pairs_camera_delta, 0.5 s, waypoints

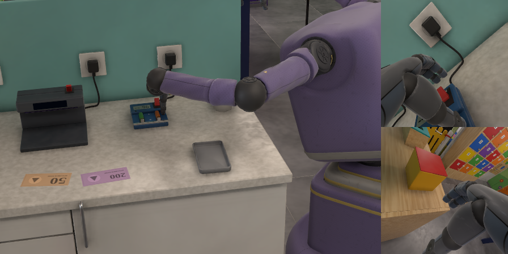R 219 -434 2255, 3 89 46, -82 -24 52, 83, tips 17 -11 104, 26 92 107, 7 92 107. L -95 -84 2061, 0 71 71, 17 70 -70, 74, tips 17 5 105, 26 -85 107, 7 -85 107. Camera 915, -3 -89 -46

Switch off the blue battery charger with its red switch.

R: position x=-1 y=+1 z=+0 rotation rx=+0.0 ry=+0.0 rz=-0.1 | L: position x=+0 y=+1 z=-1 rotation rx=+0.0 ry=+0.1 rz=-0.1 grip=+1 thumb thumb_x=+0 thumb_y=+0 thumb_z=+0
